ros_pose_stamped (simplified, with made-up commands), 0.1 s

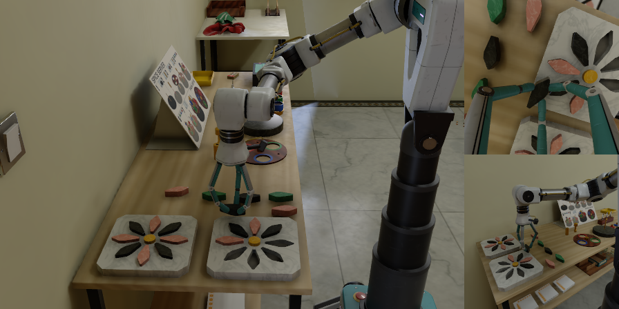R 479 109 64, -1 0 -100, 13 99 0, 28, tips 0 -21 199, 17 11 198, -16 10 199. Camera 343 1148 784, 12 -87 -47, -99 -12 -2
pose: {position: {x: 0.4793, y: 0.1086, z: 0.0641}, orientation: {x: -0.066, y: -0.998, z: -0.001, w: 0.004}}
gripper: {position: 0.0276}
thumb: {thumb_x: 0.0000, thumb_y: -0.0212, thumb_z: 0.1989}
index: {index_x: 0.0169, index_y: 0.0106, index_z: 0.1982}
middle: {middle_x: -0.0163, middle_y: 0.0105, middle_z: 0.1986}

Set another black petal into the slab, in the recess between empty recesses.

pose: {position: {x: 0.4397, y: 0.1592, z: 0.0723}, orientation: {x: -0.166, y: -0.986, z: -0.001, w: 0.018}}
gripper: {position: 0.0128}
thumb: {thumb_x: 0.0000, thumb_y: -0.0052, thumb_z: 0.1939}
index: {index_x: 0.0019, index_y: -0.0024, index_z: 0.1922}
middle: {middle_x: -0.0015, middle_y: -0.0021, middle_z: 0.1926}
